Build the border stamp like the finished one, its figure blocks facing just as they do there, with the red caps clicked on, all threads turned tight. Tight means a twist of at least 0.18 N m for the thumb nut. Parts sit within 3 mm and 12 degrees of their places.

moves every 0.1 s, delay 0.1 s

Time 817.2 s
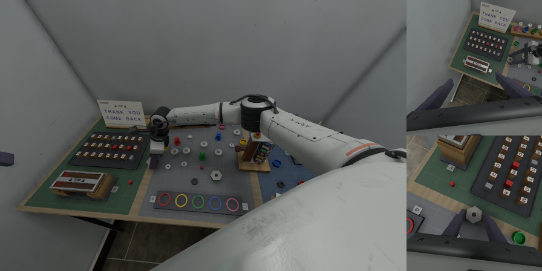C548 R440638329463593493479500598056e536559319 L389558274484593534590500543128e375513182 E475548

hold
R500500500500500500460
R500500500500500500460
R500500500500500500460
hold
R500500500500500500490
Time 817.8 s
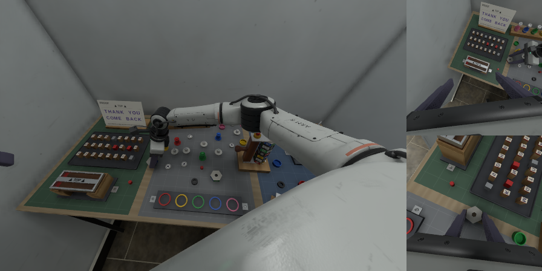C548 R440638329463593493479500598044e536559319 L389558274484593534590500543128e375513182 E475548

R500500500500500500490
R500497500500500500490
R500483500
R501466501500501500500
R509454501500504500500
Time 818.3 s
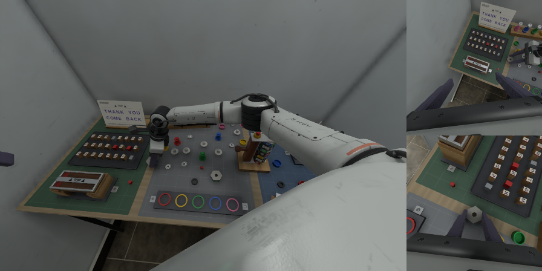C548 R440635329463593493480500598043e537558320 L389558274484593534590500543128e375513182 E475548

R520449501499507499500
R533452501499508499500
R544458501499509500500
R550464501499511500500
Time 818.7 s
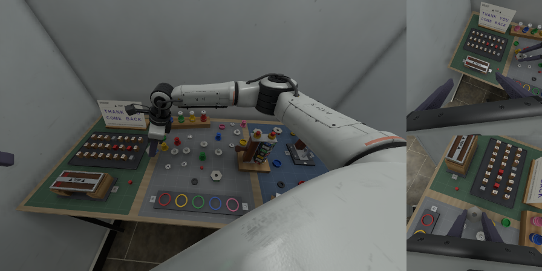C548 R448614330463593496489500599043e548547324 L389558274484593534590500543128e375513182 E475548

R553469501499512499500
R556473502499513499500
R557476502499514500500e555484489
R558478501499514500500
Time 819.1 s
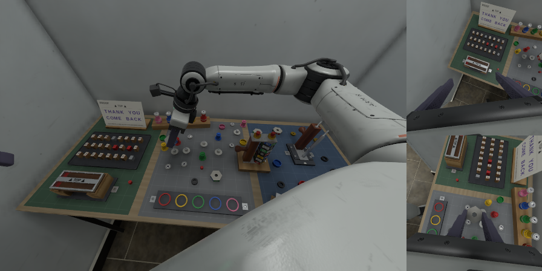C548 R472600331462593503507500600043e572539324 L389558274484593534590500543128e375513182 E475548

R559480501499515499500
R560482502500516499500
R560484502500516499500
R560485502499516499500
